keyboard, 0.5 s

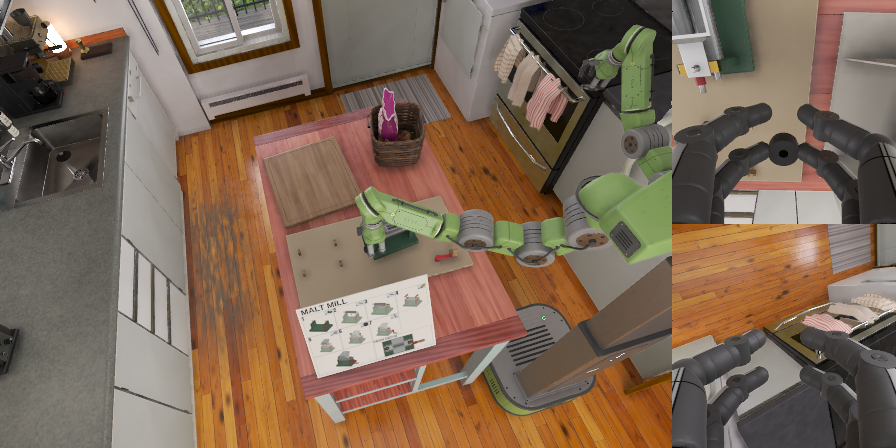R 820 1068 1244, -8 90 43, 0 -43 90, 27, tips 18 -21 146, 18 21 147, -18 21 146, -18 -22 147. L 6 1194 662, -1 100 0, 24 0 -97, 19, tips 19 18 146, 18 -18 147, -18 -19 147, -18 19 146. Base. Camera 1439, -8 84 53, 100 10 0

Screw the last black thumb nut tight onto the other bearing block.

L> middle 0 1 1 ring 0 -1 1 B 20 -6 0.5
